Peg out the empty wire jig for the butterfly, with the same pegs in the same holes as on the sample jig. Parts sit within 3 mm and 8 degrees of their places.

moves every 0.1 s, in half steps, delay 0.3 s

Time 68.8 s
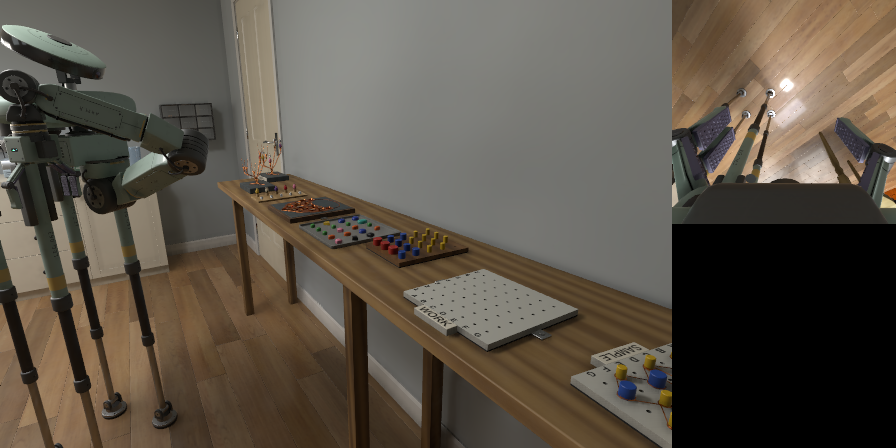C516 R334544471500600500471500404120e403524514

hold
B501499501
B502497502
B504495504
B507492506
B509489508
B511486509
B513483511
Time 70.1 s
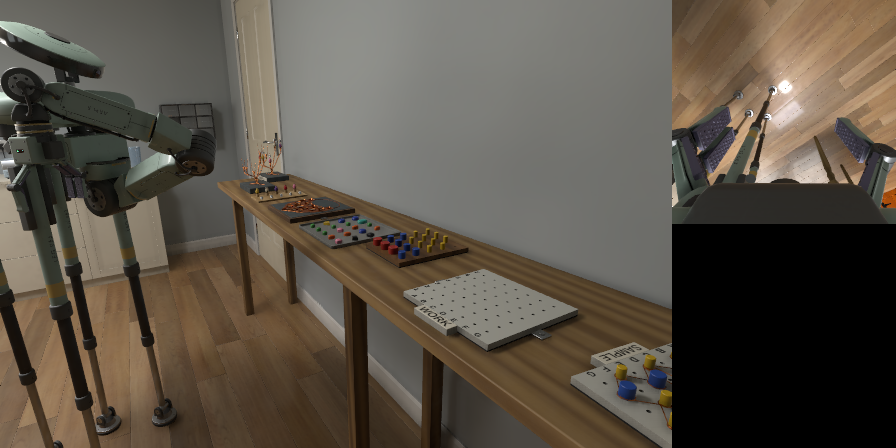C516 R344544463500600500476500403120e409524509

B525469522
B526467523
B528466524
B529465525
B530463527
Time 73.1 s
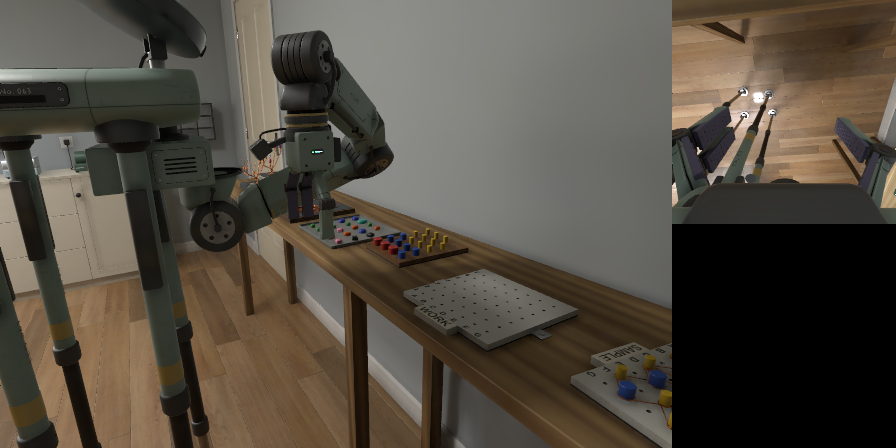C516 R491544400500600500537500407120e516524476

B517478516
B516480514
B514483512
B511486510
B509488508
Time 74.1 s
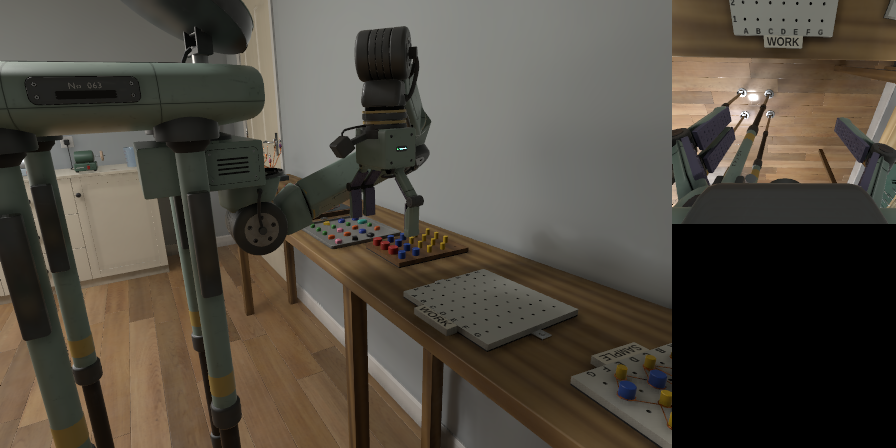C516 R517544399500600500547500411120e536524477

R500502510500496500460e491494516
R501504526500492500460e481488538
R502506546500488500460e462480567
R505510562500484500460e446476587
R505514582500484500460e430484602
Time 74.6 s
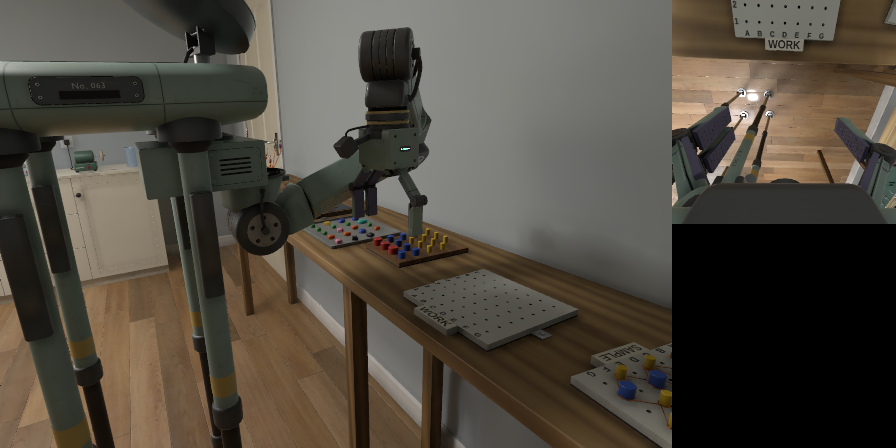C516 R518545401500600500549500413119e536524479

R506516595500484500460e425502606
R505518599500484500460e418512601
R507518603502484501460e406512598
R506518602502484501460e394506587
R505518599502484501467e387504576
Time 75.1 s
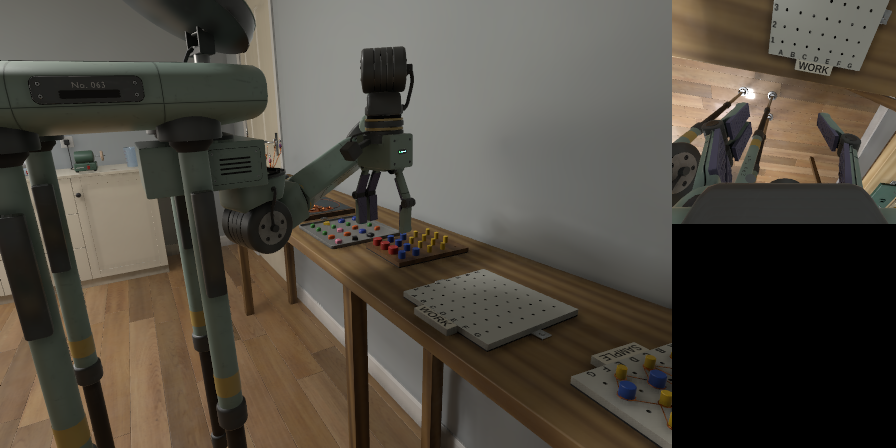C516 R519548422500600499561499421080e520520503

R505520599502484501500e375498566
R507522601502484501500e373500554
R507522601502484501500e379500539
R506524602500482500500e381504529
R506524598501484498500e398508519
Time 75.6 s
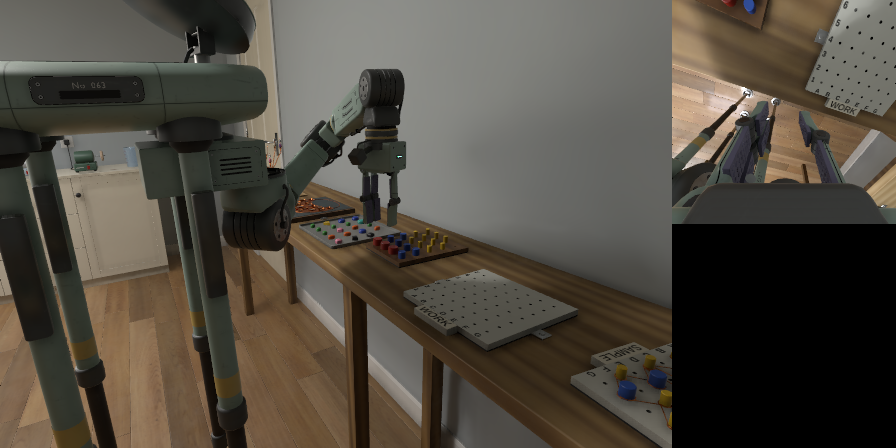C516 R521554450500600499572500431035e490523526

R506524598503484500500e406506512
R507528601503482500500e412504503
R507530601503482500500e426514504
R506532598501484498500e432504496
R508536596500484500500e442504495
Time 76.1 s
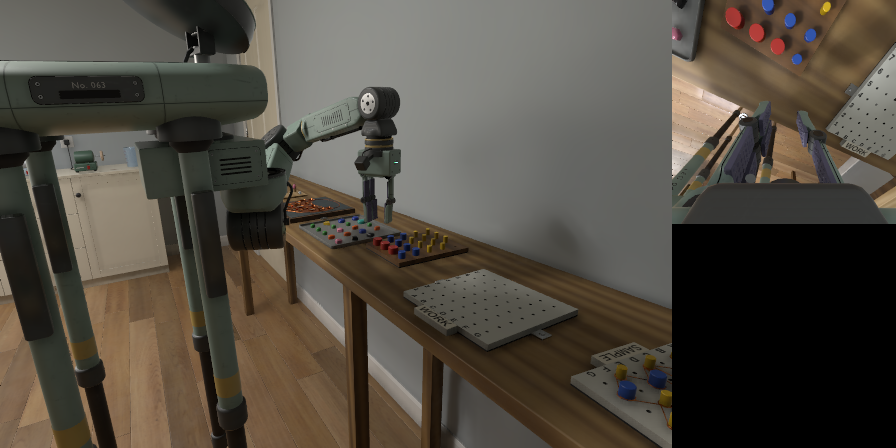C516 R523561477499600499582500443033e459525534

R506538588503484500500
R507542576503484500500
R506542561503484500500
R505540545503484500500
R503536527501486498500
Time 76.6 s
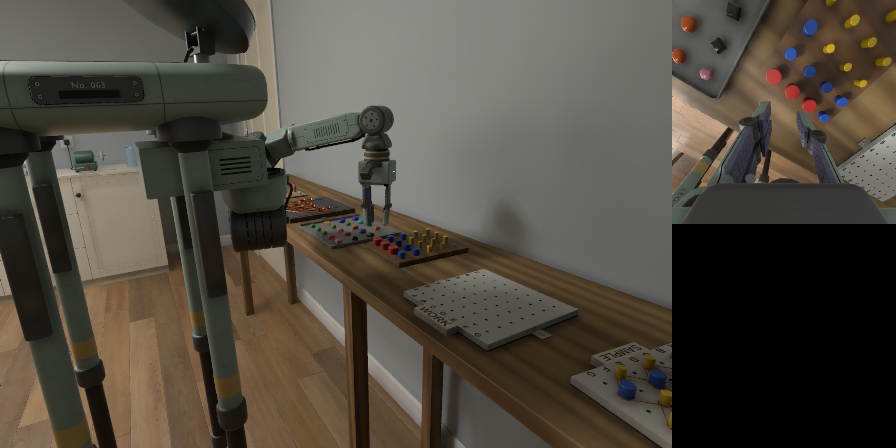C516 R524570503500600499590500457033e442528534

R502528511500490500500
R502516504502494501500
hold
R500500500
hold
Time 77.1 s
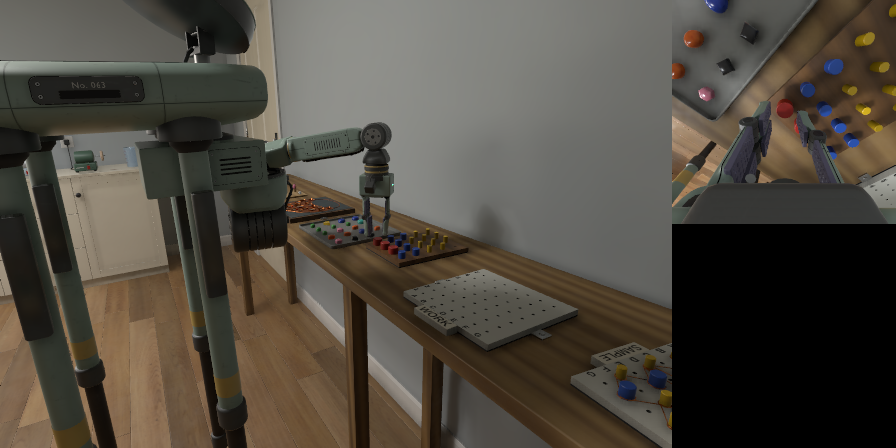C516 R524580512499600499595500468033e438534535

R500502500
R501514498
R502526501
R502526501
R500520500
R500512500
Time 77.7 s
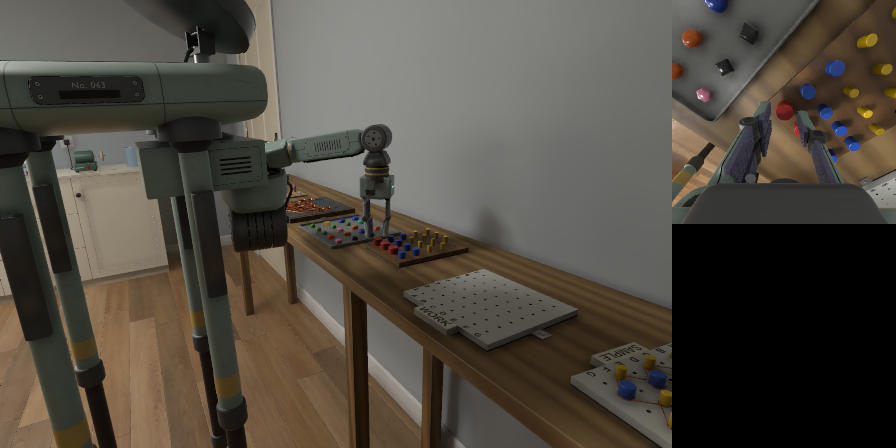C516 R524581512499600500595501469033e439535535

hold
hold
R500500500498500499467
hold
R500500500500500500500
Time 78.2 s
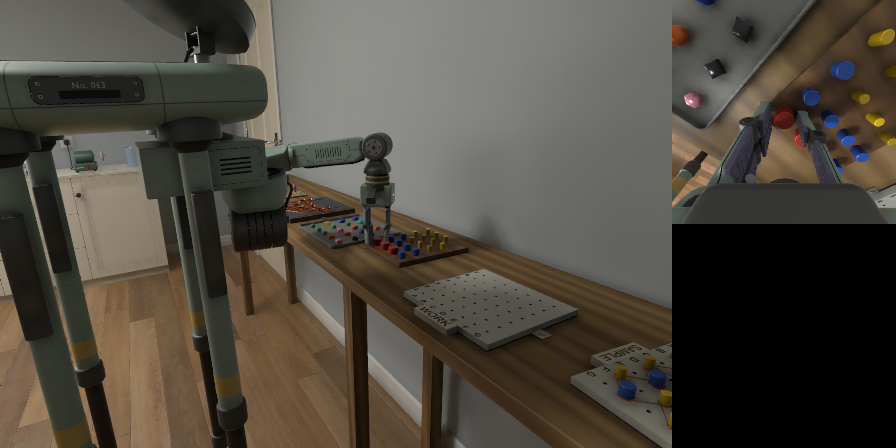C516 R525586512499600500595501469033e439537535

hold
hold
hold
hold
hold
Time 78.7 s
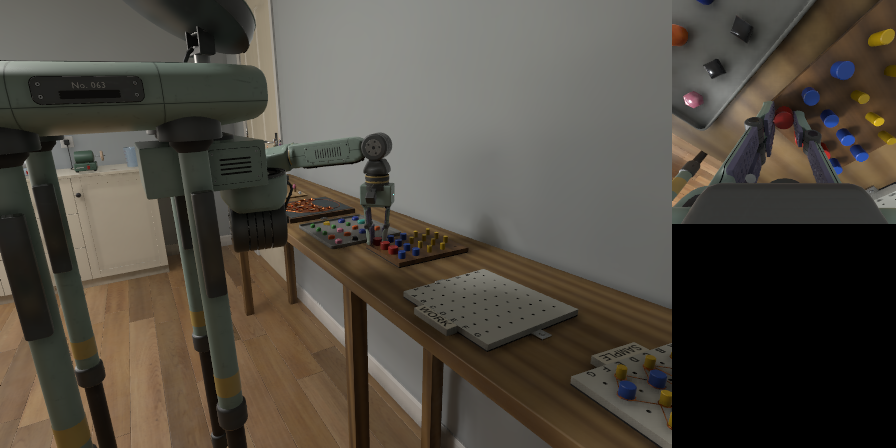C516 R525586512500600499595500469024e438537535

R500486500
R500470500
R503462495
R509460487
R518464471
R530470455
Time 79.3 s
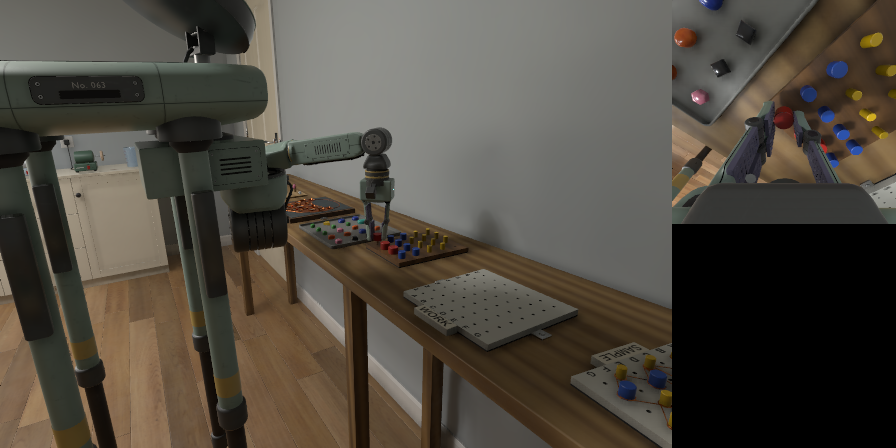C516 R525582512500600500595500469023e439536535

R542480437
R550486423e575464495
R556492415
R556498415
R557502413
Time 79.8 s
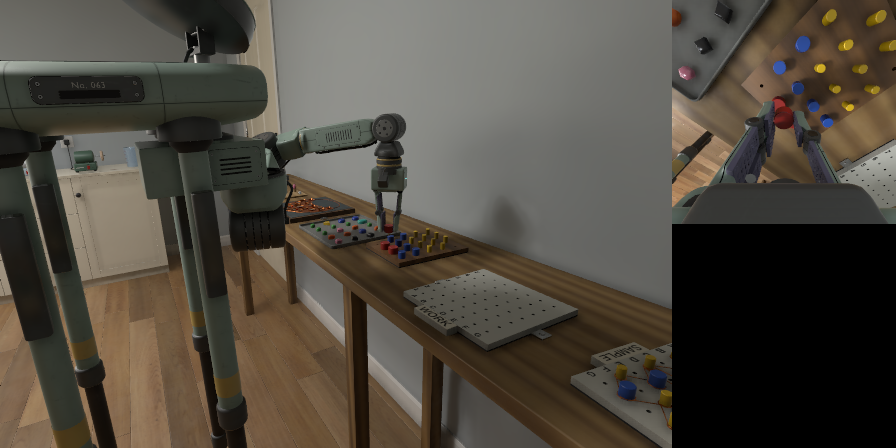C516 R533574500499600500595501469023e449529535

R557500413
R557500413e601506479
R558500411e605514474
R556500415
R557500413
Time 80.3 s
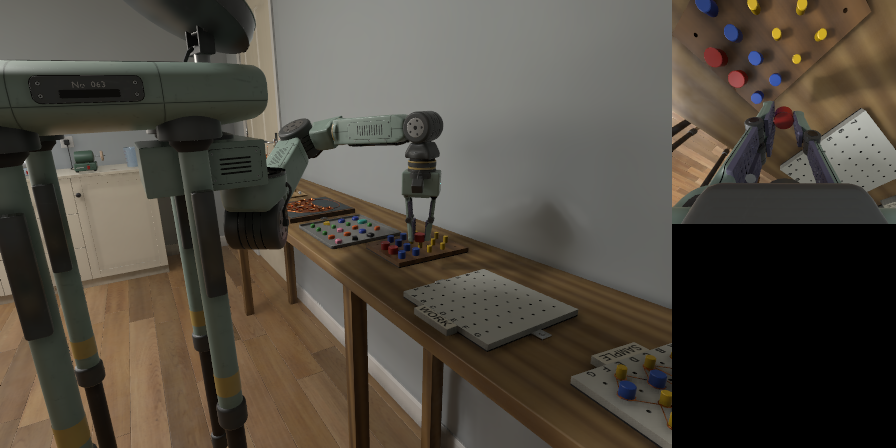C516 R548573476499600500595501469023e474520530

R557500413
R556500415e592518450
R557500413500500497500e591526444
R556502415
R557502413
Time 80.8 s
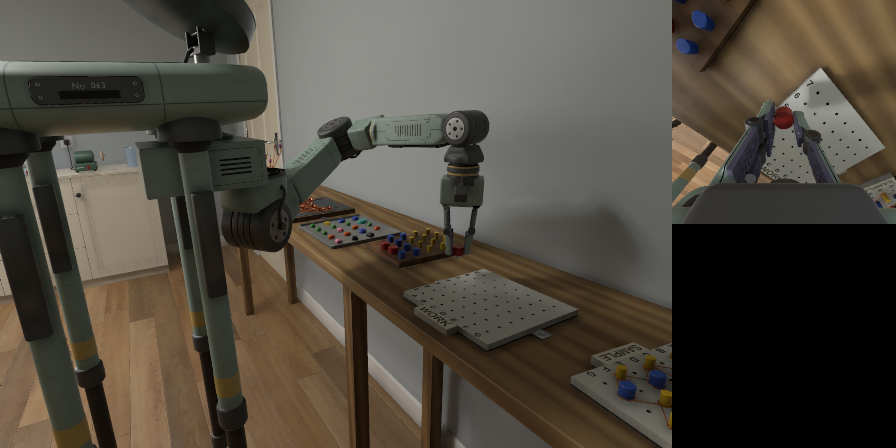C516 R564573452499600500595501469023e501520519

R556502415
R556508415
R553512422
R544516435
R534522448
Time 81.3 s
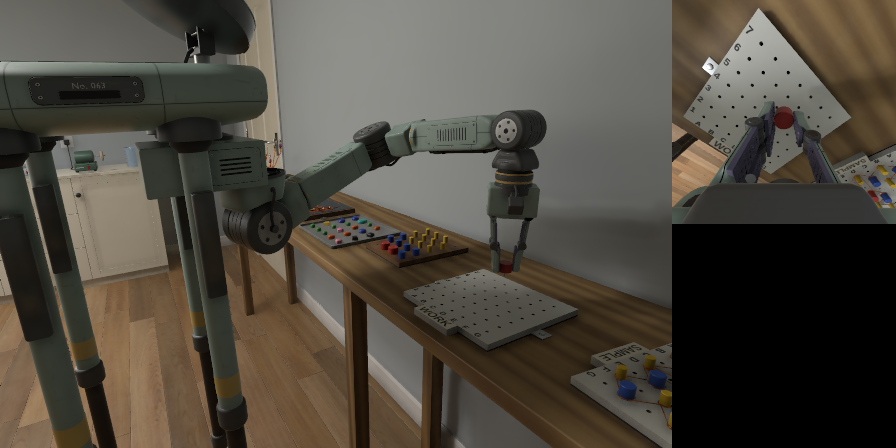C516 R580574428499600500595501469023e523523500

R522530469
R513532482
R505520493
R501506498
hold
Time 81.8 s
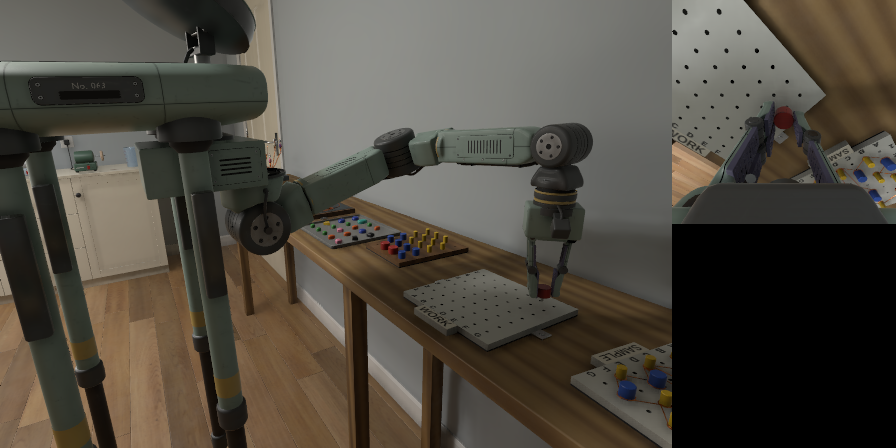C516 R590580413499600500595500469023e534526485

hold
R500504503
R502510504
R502514504
R500514500
R500516500
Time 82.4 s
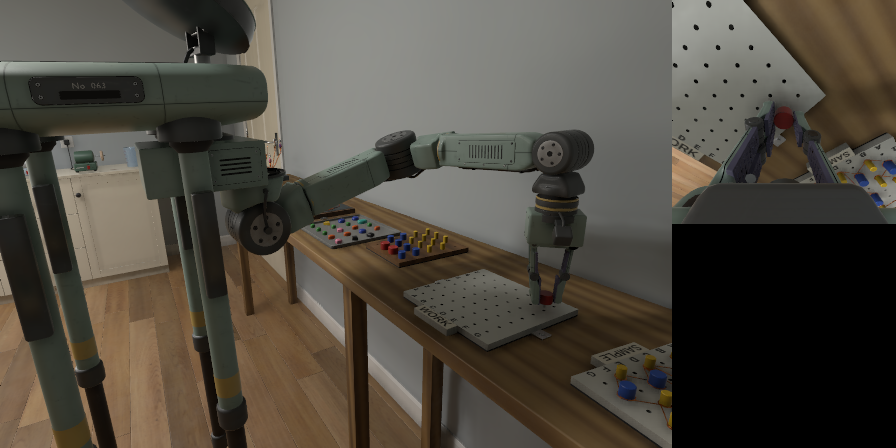C516 R590582413500600500595500469023e535528484

R500516500
R500510500
hold
hold
R500502500500500500510
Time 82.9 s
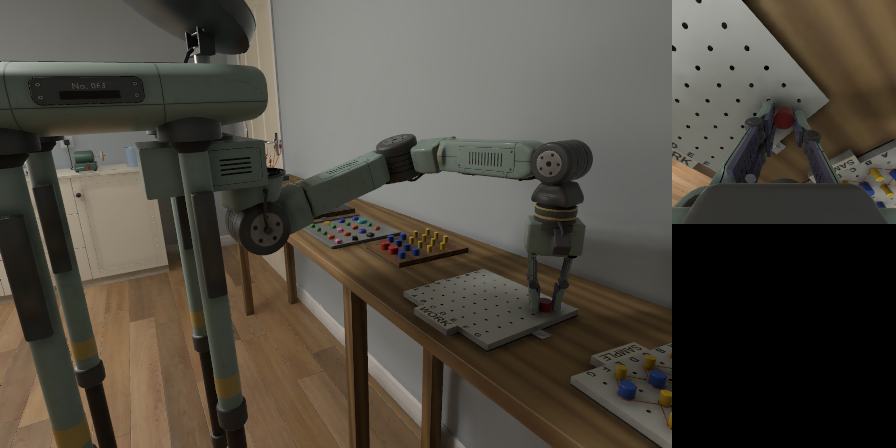C516 R590586413500600499595500469023e535530485

R500502500500500500507
hold
hold
R500492500
R500480500
